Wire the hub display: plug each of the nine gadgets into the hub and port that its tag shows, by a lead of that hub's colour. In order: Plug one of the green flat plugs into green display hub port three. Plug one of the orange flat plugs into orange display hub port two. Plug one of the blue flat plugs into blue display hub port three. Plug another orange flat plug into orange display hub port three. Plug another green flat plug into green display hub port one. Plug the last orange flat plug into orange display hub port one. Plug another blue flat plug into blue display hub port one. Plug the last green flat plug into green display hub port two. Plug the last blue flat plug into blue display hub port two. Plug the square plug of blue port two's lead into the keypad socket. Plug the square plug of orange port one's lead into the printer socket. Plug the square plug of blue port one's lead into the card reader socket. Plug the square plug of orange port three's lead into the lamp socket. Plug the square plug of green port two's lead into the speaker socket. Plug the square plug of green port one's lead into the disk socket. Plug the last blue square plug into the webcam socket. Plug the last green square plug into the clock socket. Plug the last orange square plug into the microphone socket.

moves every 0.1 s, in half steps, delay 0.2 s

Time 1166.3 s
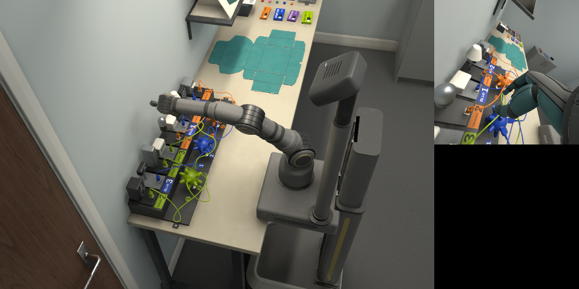C550 R443811550487599509561501579016t513520604i513559605m505536563e506760494

R608470471
R608480471
R608484471
R609488470
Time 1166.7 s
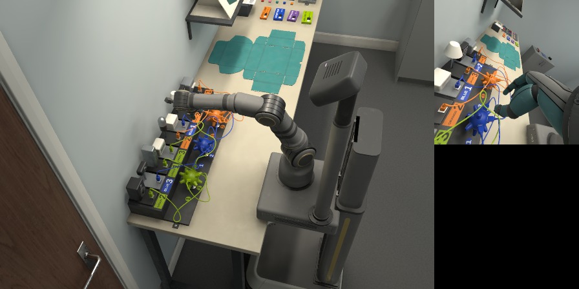C550 R459804545487599509561501579016t513520604i513559605m505536563e522749493

R605488471
R588490475
R566492482
R539494489
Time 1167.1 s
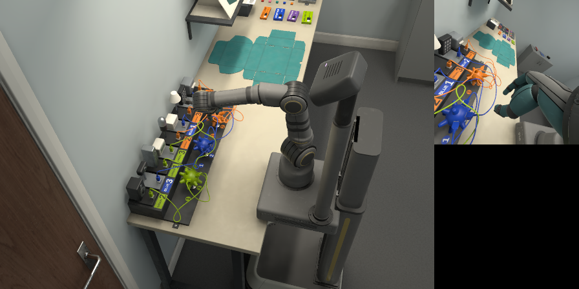C550 R476802540487599508561501579016t513520604i513559605m505536563e542744500

hold
hold
hold
hold
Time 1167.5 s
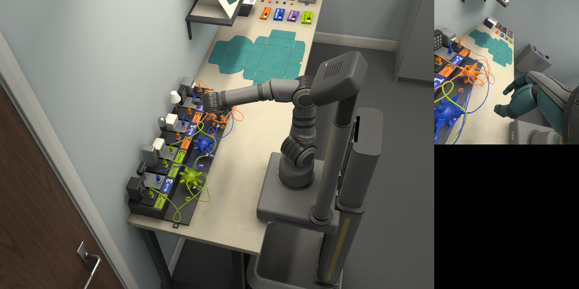C550 R482801538487599509561501579016t513520604i513559605m505536563e551743505

hold
hold
hold
hold
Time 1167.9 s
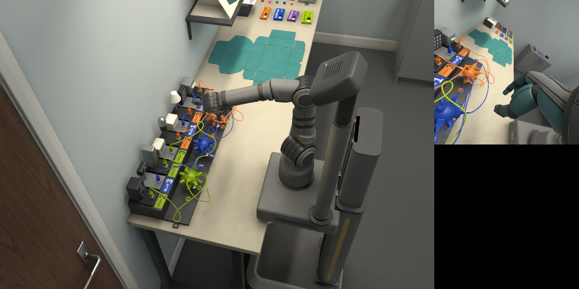C550 R482801538487599509561501579016t513520604i513559605m505536563e551743505

hold
hold
hold
hold
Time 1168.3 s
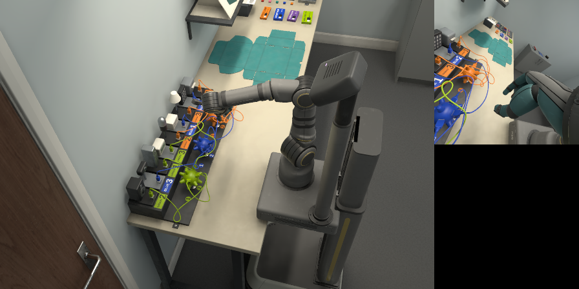C550 R482801538487599508561501579016t513520604i513559605m505536563e551743505

done
